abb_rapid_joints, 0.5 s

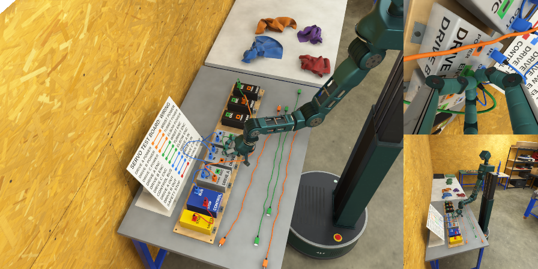R joints -23 21 75 -2 -91 32, 580 148 96, 71 -10 -70, 69 -12 71, 6, tips 0 1 142, 14 8 150, -14 8 150. Torso joints 806. Base. Camera 435 1197 1556, 15 -60 -78, -98 -18 -5
MoveAbsJ [-22.9,21.2,74.9,-2.3,-91.0,31.6], vmax, fine, tool0;
g_MoveTo 5.6;
Set_thumb [0.0,0.9,142.3];
Set_index [13.8,8.0,150.3];
Set_middle [-14.2,8.2,150.2];
Set_torso [805.7];
Set_base [0.0,0.0,0.0];

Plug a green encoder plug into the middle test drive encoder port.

MoveAbsJ [-22.6,21.9,70.6,-2.1,-88.0,31.3], vmax, fine, tool0;
g_MoveTo 9.2;
Set_thumb [0.0,4.1,140.1];
Set_index [-14.3,-8.3,129.1];
Set_middle [14.8,-8.3,128.7];
